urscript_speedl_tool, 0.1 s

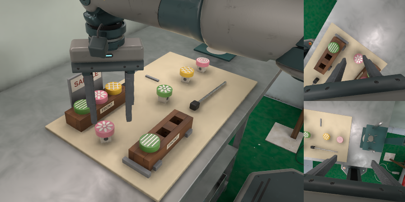R 298 220 875, 0 100 0, 59 0 81, 128. L -70 374 469, 1 100 -1, -99 1 -15, 61. Base. Camera 464, 3 58 82, 100 -4 0

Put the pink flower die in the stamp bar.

speedl(in_tool([0.000, 0.000, 0.000, 0.00, 0.00, 0.00]), a=5) # right
rq_move(0) # right
speedl(in_tool([-0.007, 0.013, 0.008, -0.01, 0.02, -0.14]), a=5) # left
rq_move(133) # left
set_base([0.000, 0.000, 0.00])
